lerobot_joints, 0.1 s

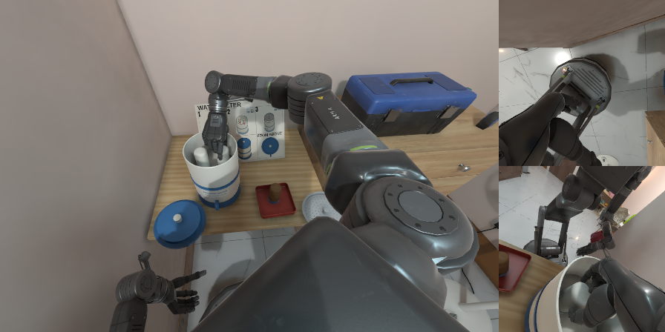R joints 85 39 -97 56 125 -97 -117, 484 -282 251, -1 0 -100, -67 74 1, 33, tips 15 14 125, 15 80 125, 6 43 74, -10 40 66, -21 39 59. L joints 1 12 -31 93 36 -91 114, 241 19 -19, -26 -83 -50, 12 -54 83, 96, tips 15 12 123, 21 -106 124, 4 -106 125, -13 -107 122, -28 -104 102. Torso joints 386. Base. Head -39 50. Camera 51 -51 735, 50 -41 -76, -63 -77 0
{"right_j1.pos": 84.7, "right_j2.pos": 39.2, "right_j3.pos": -96.6, "right_j4.pos": 55.8, "right_j5.pos": 125.5, "right_j6.pos": -96.5, "right_j7.pos": -116.8, "right_grip.pos": 34, "right_thumb_x.pos": 15.0, "right_thumb_y.pos": 13.9, "right_thumb_z.pos": 124.5, "right_index_x.pos": 14.6, "right_index_y.pos": 80.0, "right_index_z.pos": 125.4, "right_middle_x.pos": 6.4, "right_middle_y.pos": 43.2, "right_middle_z.pos": 73.8, "right_ring_x.pos": -9.7, "right_ring_y.pos": 40.2, "right_ring_z.pos": 65.9, "right_little_x.pos": -21.1, "right_little_y.pos": 39.3, "right_little_z.pos": 59.5, "left_j1.pos": 0.5, "left_j2.pos": 11.6, "left_j3.pos": -31.2, "left_j4.pos": 92.6, "left_j5.pos": 35.8, "left_j6.pos": -91.2, "left_j7.pos": 114.2, "left_grip.pos": 100, "left_thumb_x.pos": 15.1, "left_thumb_y.pos": 12.0, "left_thumb_z.pos": 123.1, "left_index_x.pos": 21.1, "left_index_y.pos": -105.7, "left_index_z.pos": 124.2, "left_middle_x.pos": 4.0, "left_middle_y.pos": -106.2, "left_middle_z.pos": 125.3, "left_ring_x.pos": -12.5, "left_ring_y.pos": -106.9, "left_ring_z.pos": 121.6, "left_little_x.pos": -28.1, "left_little_y.pos": -104.4, "left_little_z.pos": 102.2, "t1.pos": 386.5, "forward.pos": 0.0, "left.pos": 0.0, "turn_left.pos": 0.0, "pan.pos": -39.4, "tilt.pos": 49.7}

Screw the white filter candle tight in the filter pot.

{"right_j1.pos": 84.7, "right_j2.pos": 39.1, "right_j3.pos": -96.6, "right_j4.pos": 55.7, "right_j5.pos": 125.3, "right_j6.pos": -96.5, "right_j7.pos": -116.7, "right_grip.pos": 29, "right_thumb_x.pos": 15.0, "right_thumb_y.pos": 17.9, "right_thumb_z.pos": 124.5, "right_index_x.pos": 14.6, "right_index_y.pos": 76.0, "right_index_z.pos": 125.4, "right_middle_x.pos": 6.4, "right_middle_y.pos": 43.3, "right_middle_z.pos": 73.1, "right_ring_x.pos": -9.7, "right_ring_y.pos": 40.2, "right_ring_z.pos": 65.5, "right_little_x.pos": -20.9, "right_little_y.pos": 39.3, "right_little_z.pos": 59.6, "left_j1.pos": 0.5, "left_j2.pos": 11.6, "left_j3.pos": -31.2, "left_j4.pos": 92.7, "left_j5.pos": 35.8, "left_j6.pos": -91.3, "left_j7.pos": 114.2, "left_grip.pos": 100, "left_thumb_x.pos": 15.1, "left_thumb_y.pos": 12.0, "left_thumb_z.pos": 123.1, "left_index_x.pos": 21.1, "left_index_y.pos": -105.7, "left_index_z.pos": 124.2, "left_middle_x.pos": 4.0, "left_middle_y.pos": -106.2, "left_middle_z.pos": 125.3, "left_ring_x.pos": -12.5, "left_ring_y.pos": -106.9, "left_ring_z.pos": 121.6, "left_little_x.pos": -28.1, "left_little_y.pos": -104.4, "left_little_z.pos": 102.2, "t1.pos": 386.5, "forward.pos": 0.0, "left.pos": 0.0, "turn_left.pos": 0.0, "pan.pos": -39.4, "tilt.pos": 49.7}
